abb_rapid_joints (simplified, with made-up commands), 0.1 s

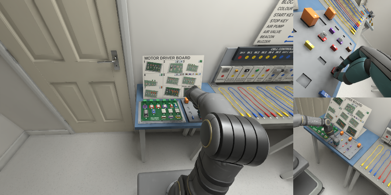R joints 12 7 -3 113 -43 59 99, 409 -195 35, 0 0 -100, -3 -100 0, 0, tips 13 31 104, 13 50 105, 5 37 57. Torso joints 370. Base. Camera 23 153 550, 74 -5 -67, -6 -100 0
MoveAbsJ [12.0,6.7,-2.9,113.1,-42.8,58.8,99.1], v10, fine, tool0;
g_MoveTo 0.1;
Set_thumb [12.9,30.8,103.9];
Set_index [13.1,50.3,104.8];
Set_middle [5.5,36.7,56.7];
Set_torso [370.4];
Set_base [0.0,0.0,0.0];

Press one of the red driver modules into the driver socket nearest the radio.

g_MoveTo 0.0;
Set_thumb [13.9,41.9,99.7];
Set_index [15.5,38.7,101.1];
Set_middle [5.4,36.7,55.2];
Set_base [0.1,0.1,0.0];
